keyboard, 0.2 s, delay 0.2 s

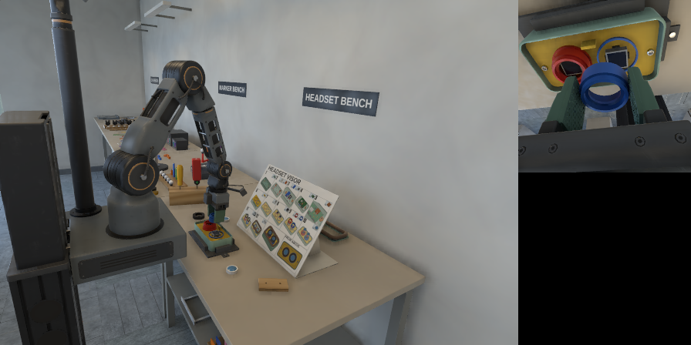R -139 497 1050, -6 100 -2, 52 1 -85, 48. Base. Camera 610, 1 29 96, 100 -5 0

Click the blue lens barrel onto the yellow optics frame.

> f10 s1 x10
